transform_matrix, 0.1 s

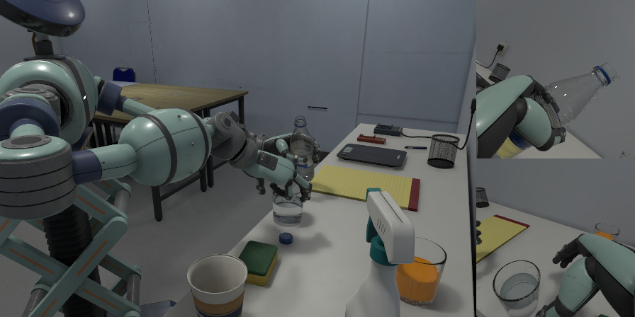R 563 -365 109, 28 37 -88, 83 -55 3, 79, tips 16 0 125, 24 94 127, 6 94 125, -10 40 66. L 682 -235 133, 27 -93 -26, -93 -17 -34, 20, tips 17 -34 122, 20 -75 124, 4 -64 124, -13 -70 121. Camera 307 -1018 451, 22 91 -35, 97 -24 -2
right matrix: 0.477 0.832 0.284 0.563 0.744 -0.554 0.374 -0.365 0.468 0.034 -0.883 0.109; gripper: 0.079; thumb: 0.016 0.000 0.125; index: 0.024 0.094 0.127; middle: 0.006 0.094 0.125; ring: -0.010 0.040 0.066
left matrix: -0.268 -0.926 0.266 0.682 -0.326 -0.173 -0.930 -0.235 0.907 -0.336 -0.255 0.133; gripper: 0.020; thumb: 0.017 -0.034 0.122; index: 0.020 -0.075 0.124; middle: 0.004 -0.064 0.124; ring: -0.013 -0.070 0.121

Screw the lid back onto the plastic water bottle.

right matrix: 0.440 0.881 0.175 0.562 0.845 -0.472 0.252 -0.378 0.304 0.037 -0.952 0.099; gripper: 0.064; thumb: 0.015 0.011 0.125; index: 0.024 0.090 0.125; middle: 0.006 0.083 0.125
left matrix: -0.187 -0.959 0.212 0.685 -0.226 -0.168 -0.960 -0.236 0.956 -0.227 -0.186 0.138; gripper: 0.006; thumb: 0.018 -0.052 0.116; index: 0.020 -0.069 0.124; middle: 0.004 -0.060 0.123; ring: -0.013 -0.068 0.121
